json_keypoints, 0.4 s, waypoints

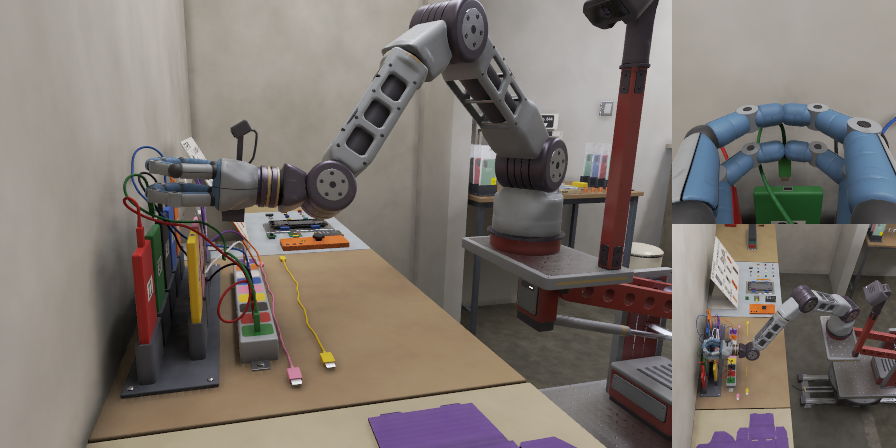R 1110 296 236, 99 0 10, 0 -100 1, 0, tips 19 -5 131, 18 5 131, -18 7 130, -18 -8 130. Base. Camera 1009 976 310, -23 -95 -21, -97 23 0
{"arm": {"points": [990.9, 296.3, 223.9, 1110.3, 306.1, 236.2, 1110.3, 286.1, 236.5], "thumb": [18.7, -5.5, 131.5], "index": [18.4, 4.5, 131.3], "middle": [-18.4, 7.3, 130.1], "ring": [-18.4, -7.5, 130.3]}, "base": [0.0, 0.0, 0.000]}

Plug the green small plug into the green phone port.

{"arm": {"points": [992.9, 295.8, 220.9, 1112.3, 305.7, 233.2, 1112.2, 285.7, 233.5], "thumb": [18.7, 5.4, 123.6], "index": [18.4, -12.3, 120.4], "middle": [-18.4, -6.7, 121.1], "ring": [-18.4, 6.5, 121.3]}}
